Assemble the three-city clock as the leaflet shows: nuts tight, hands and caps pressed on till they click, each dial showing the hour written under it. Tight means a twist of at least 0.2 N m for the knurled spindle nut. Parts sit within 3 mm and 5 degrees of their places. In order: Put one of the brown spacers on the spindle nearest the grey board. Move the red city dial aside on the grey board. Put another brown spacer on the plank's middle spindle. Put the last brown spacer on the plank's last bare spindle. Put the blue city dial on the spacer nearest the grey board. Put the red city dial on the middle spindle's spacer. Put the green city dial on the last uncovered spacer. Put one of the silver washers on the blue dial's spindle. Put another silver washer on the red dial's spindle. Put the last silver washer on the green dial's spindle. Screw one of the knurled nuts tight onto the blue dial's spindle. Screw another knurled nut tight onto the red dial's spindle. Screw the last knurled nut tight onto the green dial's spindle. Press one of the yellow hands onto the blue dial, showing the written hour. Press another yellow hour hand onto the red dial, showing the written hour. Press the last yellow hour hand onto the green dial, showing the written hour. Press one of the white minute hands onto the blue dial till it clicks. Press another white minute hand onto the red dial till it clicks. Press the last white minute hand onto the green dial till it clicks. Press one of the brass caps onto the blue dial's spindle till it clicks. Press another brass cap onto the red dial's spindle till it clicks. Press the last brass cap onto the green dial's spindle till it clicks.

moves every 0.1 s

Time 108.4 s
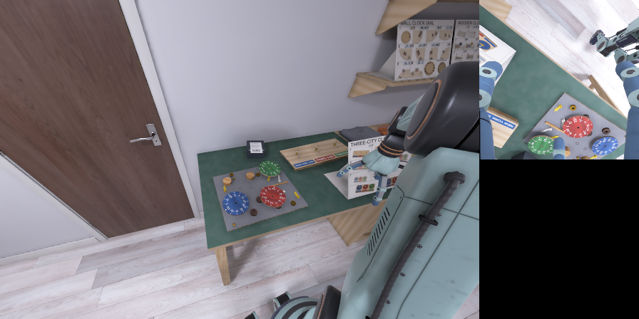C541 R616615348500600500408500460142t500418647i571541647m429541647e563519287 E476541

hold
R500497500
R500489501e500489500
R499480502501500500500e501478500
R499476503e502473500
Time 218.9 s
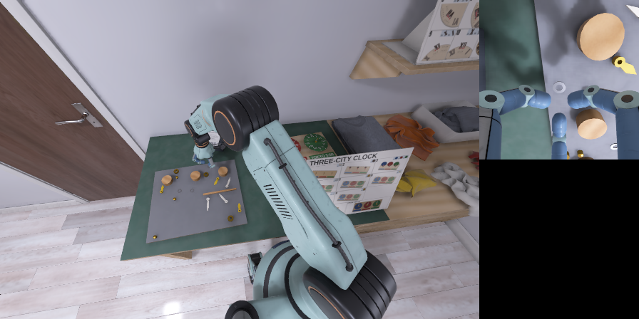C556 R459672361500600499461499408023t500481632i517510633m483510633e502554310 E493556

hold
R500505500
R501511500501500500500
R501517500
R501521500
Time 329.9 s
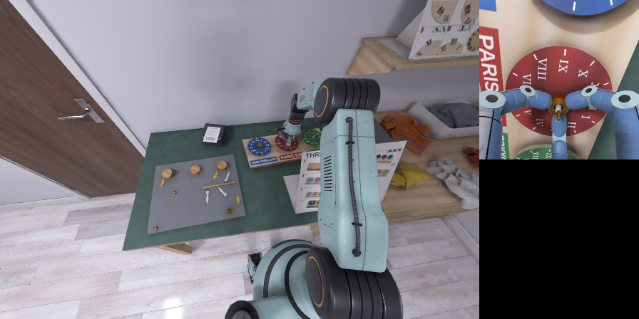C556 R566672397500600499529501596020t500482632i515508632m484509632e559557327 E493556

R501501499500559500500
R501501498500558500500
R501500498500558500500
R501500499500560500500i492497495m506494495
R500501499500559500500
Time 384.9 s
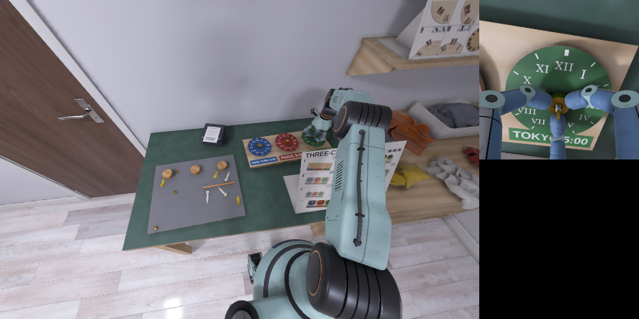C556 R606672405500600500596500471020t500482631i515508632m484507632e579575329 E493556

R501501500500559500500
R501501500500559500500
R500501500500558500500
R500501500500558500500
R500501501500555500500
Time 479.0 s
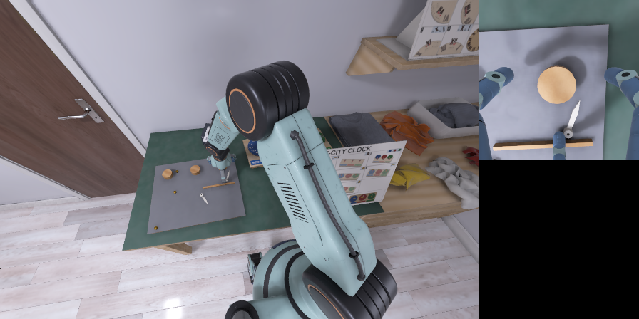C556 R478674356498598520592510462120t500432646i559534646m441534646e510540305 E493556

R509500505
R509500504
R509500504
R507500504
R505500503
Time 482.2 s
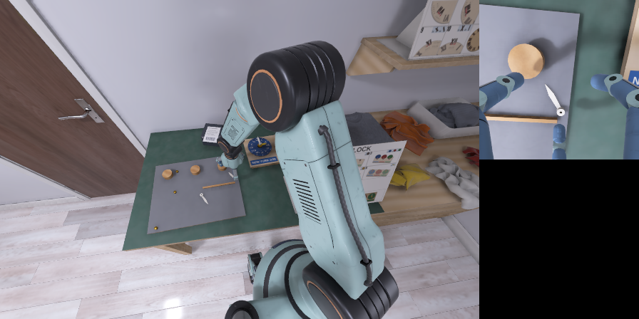C556 R491668350498599515598505479087t500445647i543525646m457525646e518533302 E493556

R511503469490470495500t500506500i489494495m510494495
R507509480489470496500t500508500i489494490m510494491
R503511492490474498500t500509499i489493489m511493488
R501508498494485499500t500512493i490494492m510494491
Rt500512490i491495496m509494495
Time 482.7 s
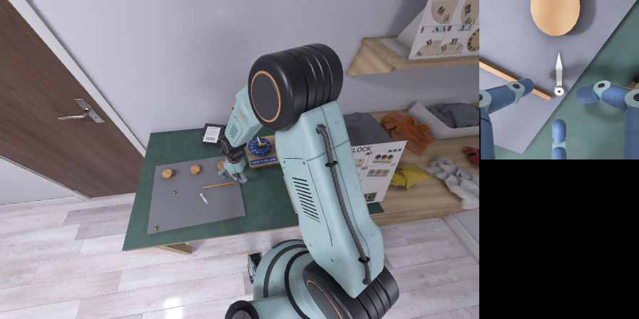C556 R494672342500600500598500521050t500460642i525514634m474515633e518534304 E493556

Rt500512488i492496498m508495498
R500500500t500511492i493496499m510494499
Rt500508496m504498500
Rt500506499i496498500m504498500
Rt500505500i497498500
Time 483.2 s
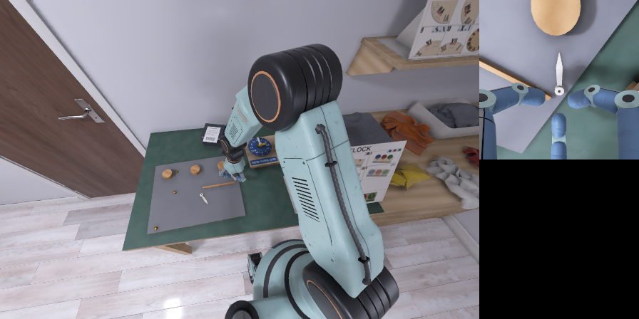C556 R494672342500600500598500520027t500474632i517510632m483510632e518535304 E493556

Rt500504500m502499500
Rt500506500
Rt500505500
Rt500505500
Rt500501499i497498499m503498499
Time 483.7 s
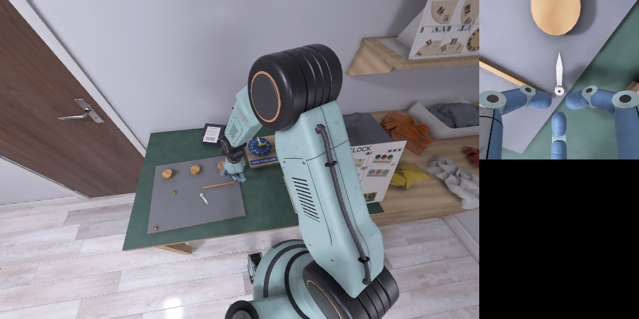C556 R494672342500600500598500520019t500482632i515509632m485509632e518535304 E493556

Rt500499500i499500500m501500500
Rt500502499i497498498m503498498
R500503500t500501501i501501501m499501501
R500507501
R501513501
R501518501
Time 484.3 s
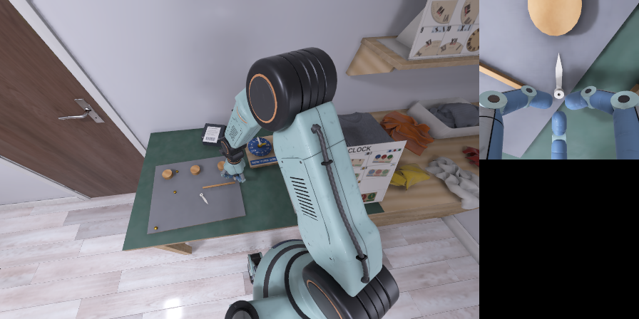C556 R494675343500600500598500520018t500483633i514508632m486509633e518537306 E493556

R500517501
R500512501
R500507500500500500500
hold
hold
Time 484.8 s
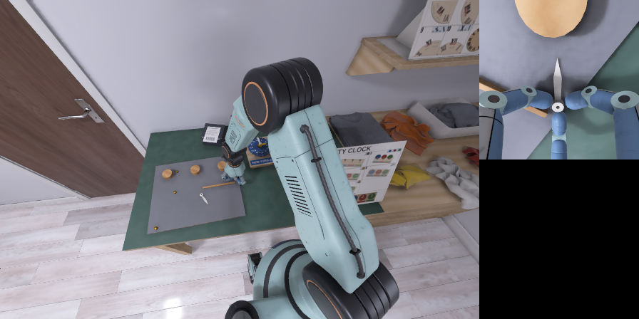C556 R494681343500600500598500520018t500483633i514509633m485509633e516541309 E493556

Rt500503500i498499500m502498500
Rt500505500i496497500m504497500
Rt500505500i496497500m505497500
Rt500505500i496497500m505497500
Rt500500499i499500499m501500499
Rt500502498i497498497m503498497
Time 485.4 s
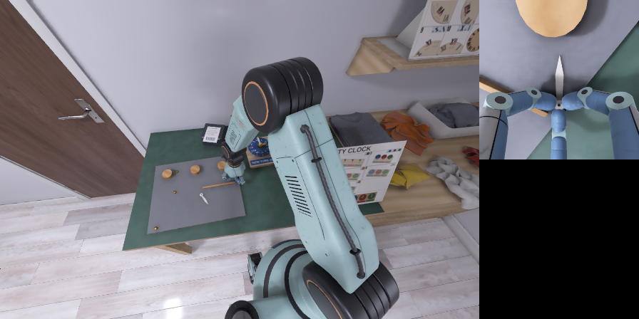C556 R494681343500600500598500520009t500488633i511506633m489506634e516541309 E493556

Ri496498497m504498497
hold
hold
R500495500
R502489501
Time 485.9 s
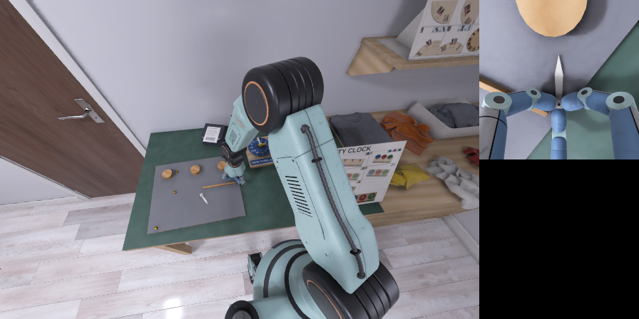C556 R494680343500600500598500520008t500488632i511506632m490506632e516540308 E493556

R510483503500501500500
R521480507500503500500m502499499
R534481512500505500500i498498499
R544485515499506500500
R548489516499506500500
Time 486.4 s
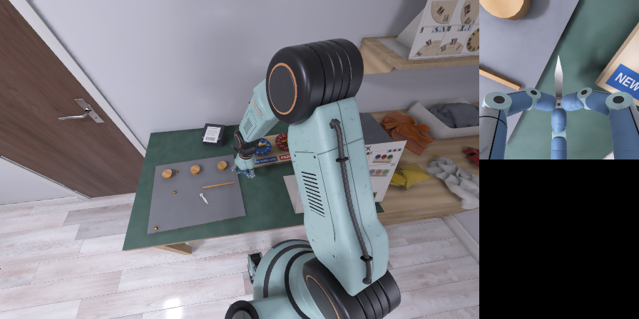C556 R508670348500600500599500514008t500488632i511506633m490506633e527533306 E493556

R549490516500507499500
R549490517500507499500
R549490518500508499500
R546490522500508499500
R543490528500509499500i497498498
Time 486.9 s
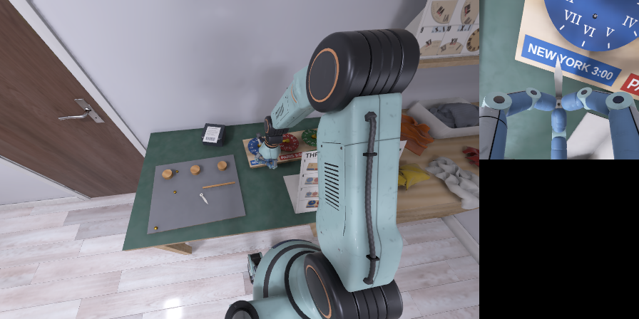C556 R535665358500600499600500500008t500488633i511506633m490506633e542531308 E493556

R538490535500509500500m502498498
R534490539501508500500
R532490541501508499500m501499499
R530491542500508499500m502499499
R530491543500508499500
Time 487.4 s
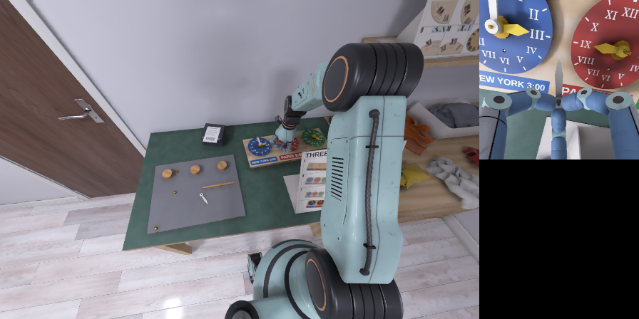C556 R554659379500600499599500484008t500488633i511506633m490506632e552538315 E493556

R529491542500508500500i498498498
R526493537501507500500
R521498530501506499500i497498498
R512504518500505499500m502498498
R504509508500504500500i498498498m501499499
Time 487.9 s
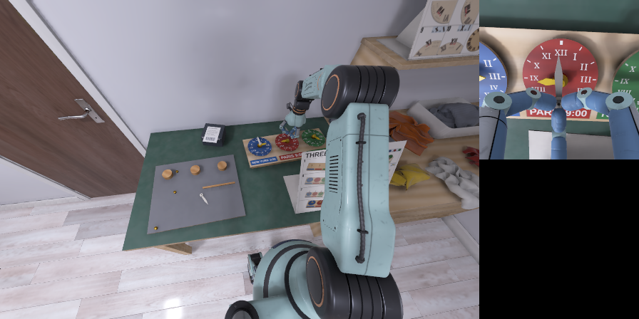C556 R566657396500600499596500471008t500488633i511506632m490505633e558549323 E493556

R501507502501503500500
hold
hold
hold
R499502500500499500500
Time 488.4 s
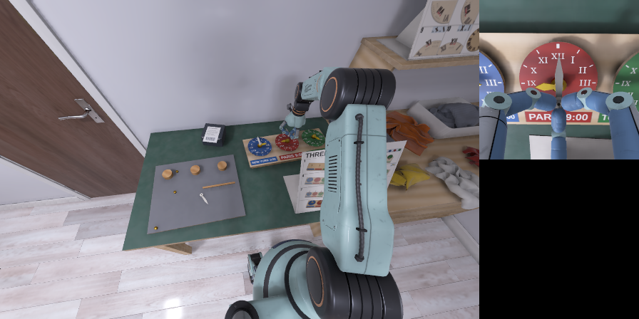C556 R567659397500600500595500468008t500488633i511506632m490505633e558550323 E493556

R499504500
R500505499500499500500
R500505499500499500500
R500505500
R499505500
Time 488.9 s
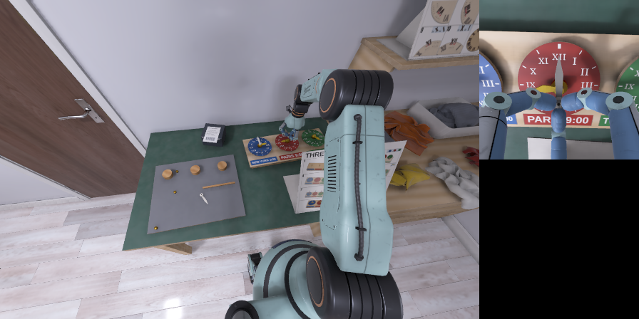C556 R567662397500600500595500470008t500488633i511506632m490505633e558551324 E493556

R500505500
R500505500
R500505500
R500505500
R500505500
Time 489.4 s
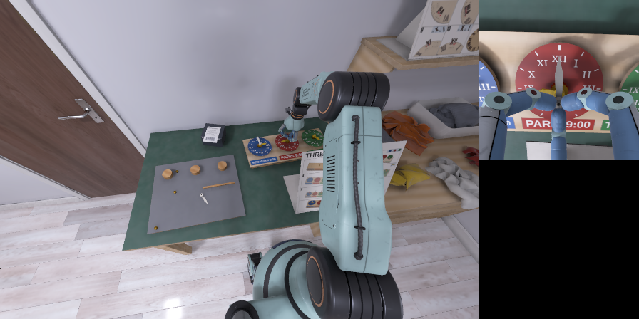C556 R566664397500600500595500470008t500488633i511506632m490505632e558553325 E493556

R500506500
R500506500
R500505500
hold
hold
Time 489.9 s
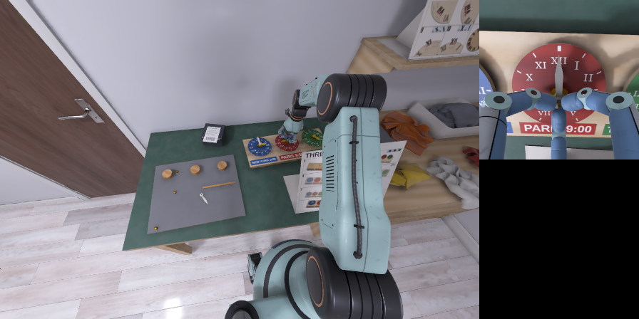C556 R567667397500600500595500470008t500488632i511506632m490506632e558554326 E493556

hold
R500501500
R500503500
R500506500
R500507500
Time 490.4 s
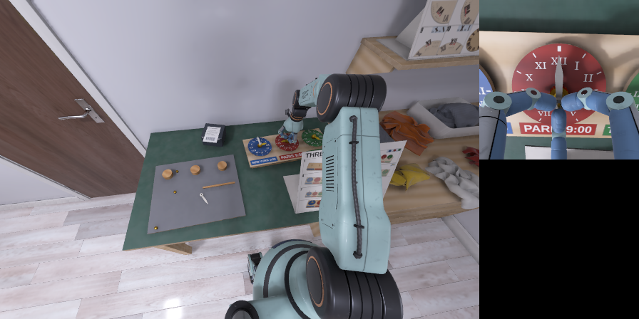C556 R567667397500600500595500470008t500488632i511506632m490506632e558555326 E493556

R500508500i497497498
R500509500
Rm502498500
R500508500
R500509500
Ri496498499m504498499
hold
R499510501
hold
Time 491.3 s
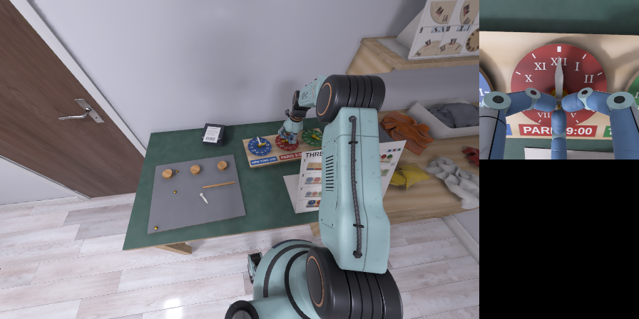C556 R567668397500600500595500470009t500488631i511506631m489506631e559555327 E493556

hold
R500509500
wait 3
R500502501
R500503500
R500502500
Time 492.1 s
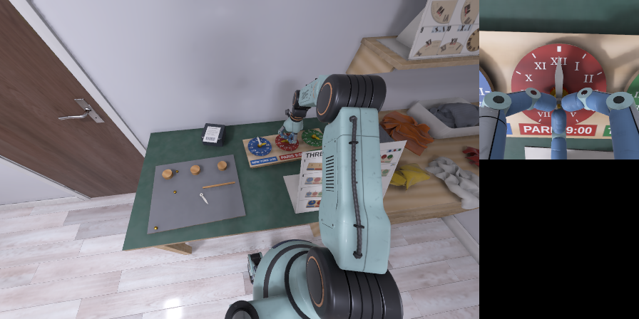C556 R567667397500600500595500470008t500488632i511506632m490506631e558555326 E493556

R499500500
R499499501t500503499
hold
R500500500
hold
Rt500501499i497498498m503498498
Ri499499499m501499499
Rt500499500i501501500m499501500
Rt500497500i503502500m497502500
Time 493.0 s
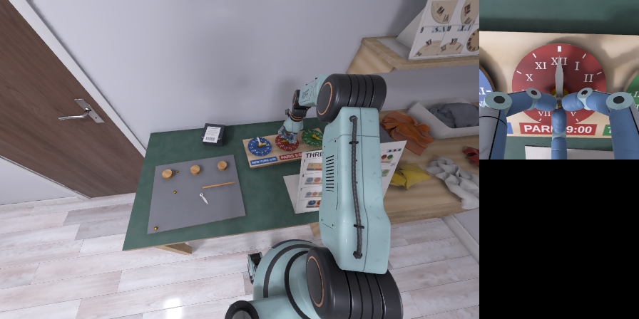C556 R566667397500600500595500470009t500488632i511507632m489506632e558554326 E493556

Rt500495500i504502500m496502500
hold
hold
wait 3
R500499500
R500495500
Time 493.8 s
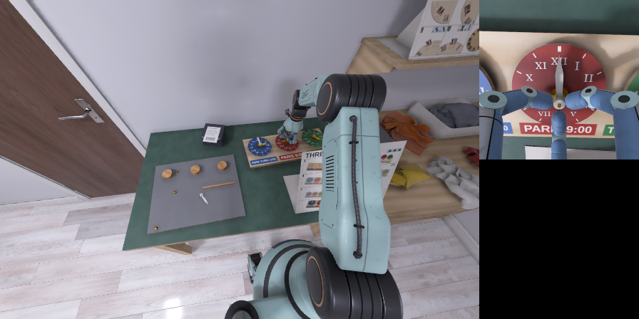C556 R566667397500600500595500470017t500483632i514509633m486508632e558554326 E493556

R498489499500499500500
R489486492500493500500
R478486485500485500500
R467491478500479500500
R459498472500474500500
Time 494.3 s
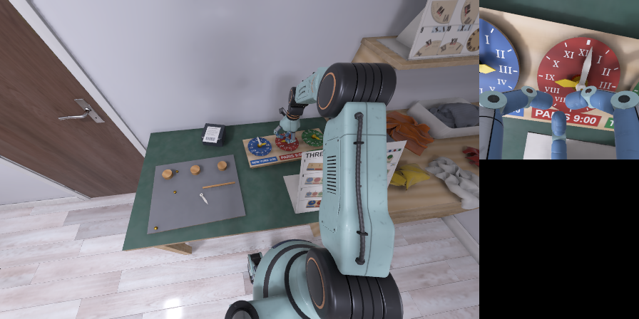C556 R558661391500600500599500490018t500483632i514509633m486508632e554546321 E493556

R455502470499470500500
R455503470499468500500
R455503470500465500500
R455503470500463500500
R455504469499460501500
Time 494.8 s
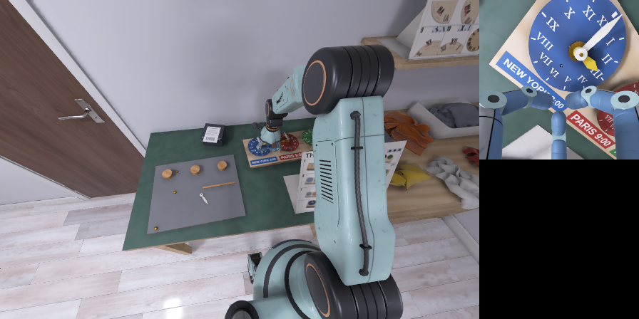C556 R533662374501600501586499551018t500483632i514509633m486508632e541537314 E493556

R455504470499459501500
R456504471500459500500
R455504470500457500500
R455503470499457501500
R455503470499456501500
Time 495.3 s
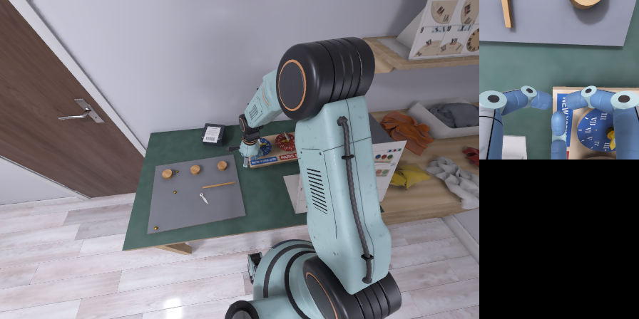C556 R508664358501600501522499597018t500483632i514508633m486508632e528533307 E493556

R456504470499456500500
R456504470499457500500
R455503470499457501500
R455503470500458501500
R456504470500460501500
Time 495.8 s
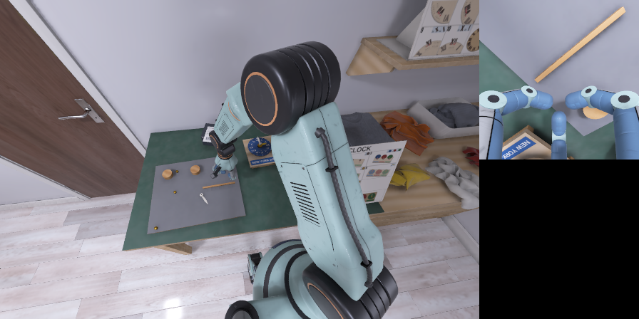C556 R483666341501600501443500582018t500483632i514508633m486508632e514533300 E493556

R456504470499462501500
R455503471499464500500
R456504471499465500500
R461505473499468501500
R468507479500471501500
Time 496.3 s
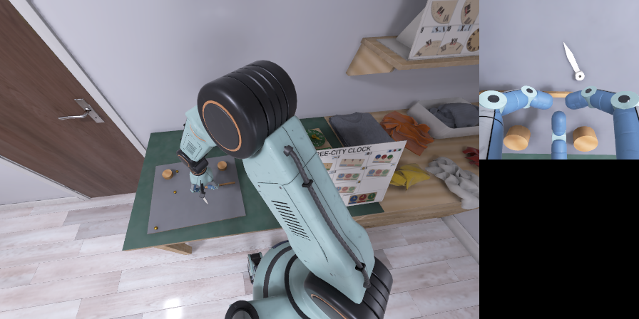C556 R459668325501600500404501527018t500483632i514508633m486508632e501536293 E493556

R481510488500475501500
R492510496500479501500
R499507499500488501500
R500502500500496500500
hold
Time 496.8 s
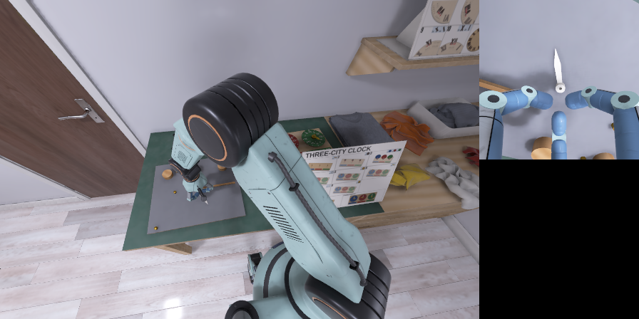C556 R454672322500600500400500496018t500483632i514508633m486508632e496539292 E493556

hold
R501504499499493500500
R501508498499486500500
R500515498500481500500
R500519498500479500500
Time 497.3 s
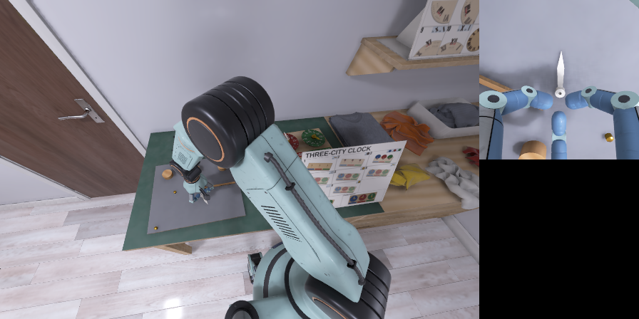C556 R454676321500600500402500478018t500483632i514508633m486508632e495541293 E493556

R500516499500480501500
R500510500500483501500
R500505500500490500500
hold
hold
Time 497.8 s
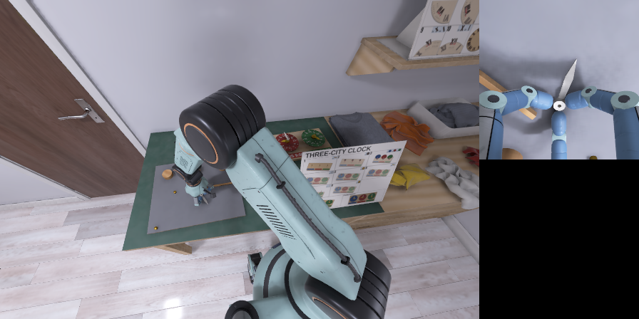C556 R454681321500600499411500455018t500483632i514508633m486508632e493545295 E493556

hold
Rt500505500i496497500m504498500
hold
Rt500505500i496497500m504498500
Rt500504500i495498500m504498500
Rt500500499i498499499m501499499
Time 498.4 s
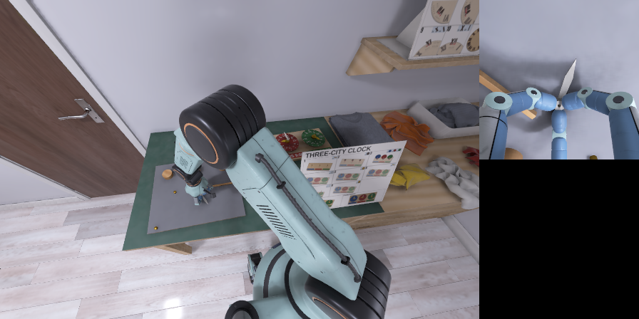C556 R454681321500600499411500455009t500488633i511506633m489507633e493545295 E493556

Rt500501498i496498497m503498497
hold
hold
Ri498499498
hold
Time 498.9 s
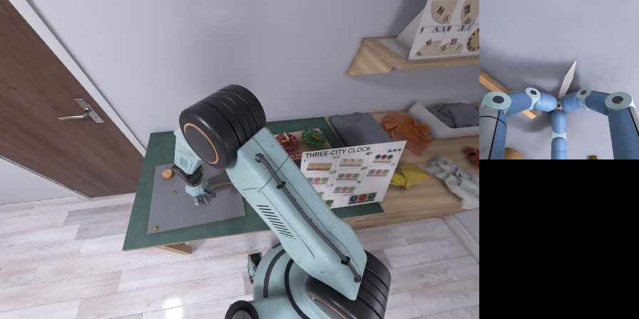C556 R454681321500600499411500455008t500487632i510505632m489506632e493545295 E493556

hold
R500495500t500501500i499499499m502499499
R502488501500501500500
R512483504500506500500
R525481508500512500500
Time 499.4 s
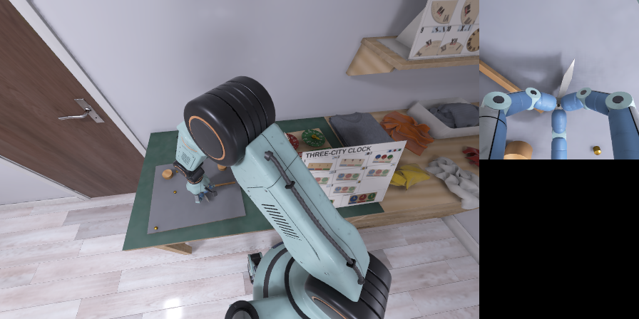C556 R458675322500600499408500461008t500487632i510505632m489506632e496541294 E493556

R539484514500517500500
R549489517500521500500
R552493518500523500500
R552494518500525499500t500502499
R553495518500528499500
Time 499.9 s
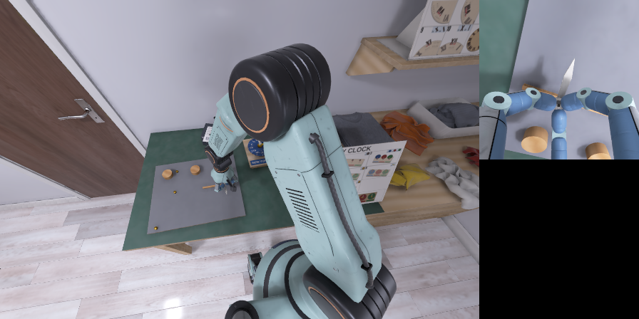C556 R484670331499600500400499503008t500488632i510505632m489506632e512532298 E493556

R553495519500530499500m502498499
R552494518500530499500i498499499
R552494518500531499500t500502498m502498498
R553495518500534499500
R552494518500535500500
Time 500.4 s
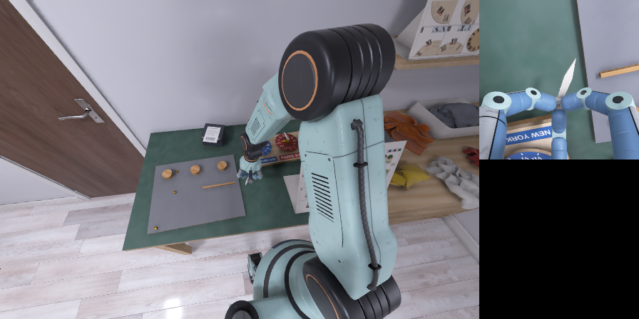C556 R513667341499600500420499560008t500488632i510505632m489506632e529528302 E493556

R552494518500535500500
R552495519500535499500
R550495522499536499500
R548494526500537499500
R546494530500537499500
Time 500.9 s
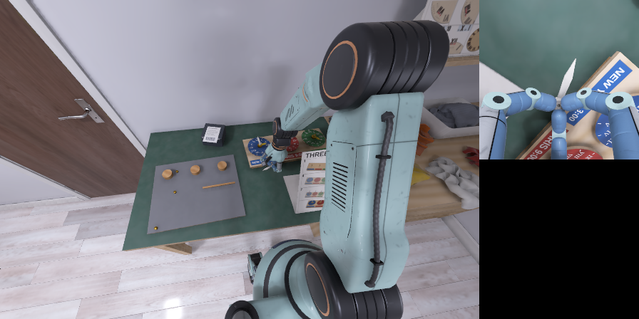C556 R541664354499600500477500597008t500488632i510505632m489506632e544528305 E493556

R545494532500537499500
R544495533500536499500
R544494535500536499500
R543495535500536499500
R542495535500535499500
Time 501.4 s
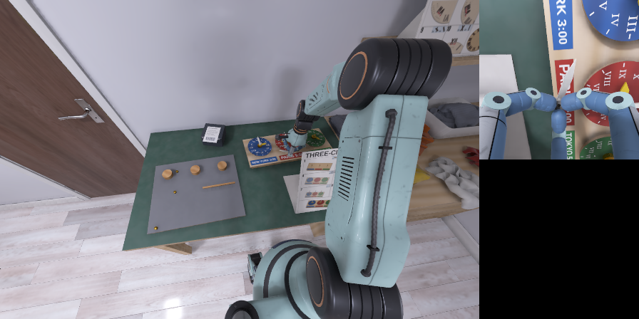C556 R565661372499600499545501589008t500488632i510506632m489506632e557534312 E493556

R542494535500533499500
R544494535500533499500
R543495535501532499500
R542495535501530499500
R543494535500528499500
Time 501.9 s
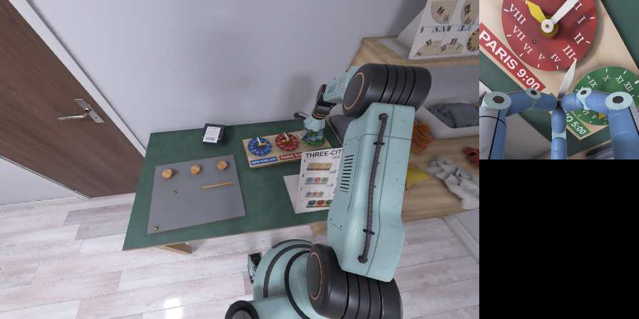C556 R589657392500600499588501548008t500488632i510506632m489506632e568547320 E493556

R542495534500526500500
R539497531501525500500
R532500526501523499500
R519505516501520499500
R507510507501517499500
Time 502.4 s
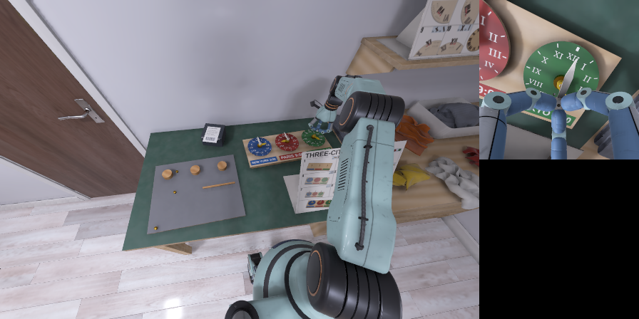C556 R605658404500600499600500506008t500488632i510506632m489506632e578566327 E493556

R502507502501510499500
Ri500499500m501498499
hold
hold
hold
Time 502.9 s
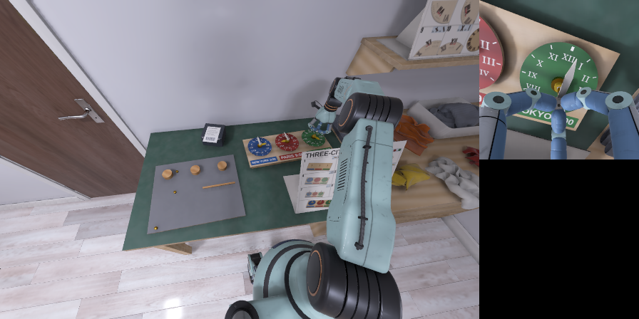C556 R606659405500600500600500500008t500488632i511505632m489506632e578567327 E493556

R499502500
R499504500
R499505500
R500505500
R500505500
